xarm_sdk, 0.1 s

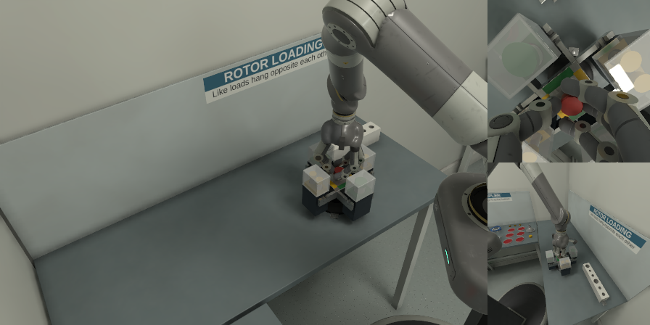R 351 -337 137, 0 0 -100, -100 2 0, 26, tips 0 -22 174, 30 -2 173, 0 28 179, -30 -3 173. Base. Camera 412 621 980, 17 -74 -65, -98 -17 -6
arm.set_servo_cartesian([351.4, -336.5, 136.7, -179.9, 0.2, -91.0])
arm.set_gripper_position(148)
arm.move_thumb(0.0, -21.8, 174.5)
arm.move_index(30.3, -1.8, 173.1)
arm.move_middle(0.0, 28.0, 178.7)
arm.move_ring(-30.3, -2.6, 173.1)
base.move(0.0, 0.0, 0.0)

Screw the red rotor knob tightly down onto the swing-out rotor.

arm.set_servo_cartesian([349.2, -338.2, 136.6, -180.0, 0.2, -107.0])
arm.set_gripper_position(65)
arm.move_thumb(0.0, -4.6, 166.6)
arm.move_index(30.3, -1.9, 173.1)
arm.move_middle(0.0, 8.3, 172.7)
arm.move_ring(-30.3, -2.7, 173.1)
base.move(-0.1, 0.0, 0.0)
